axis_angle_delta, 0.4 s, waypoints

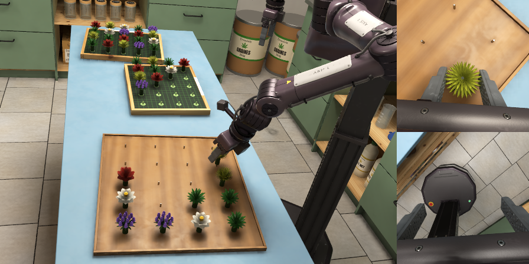R 308 -154 205, 0 0 -100, 0 -100 0, 110. L 234 454 53, 39 -15 -91, -35 -94 0, 45. Base. Camera -7 1368 780, 27 -77 -57, -90 -42 14

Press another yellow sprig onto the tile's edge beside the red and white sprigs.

right position: 0.0 0.0 0.0; rotation: 0.76 -0.65 0.02 0.1
left position: 2.2 -2.3 6.0; rotation: -0.18 -0.14 0.97 0.8; gripper: 3.2
base: 0.0 0.0 0.0
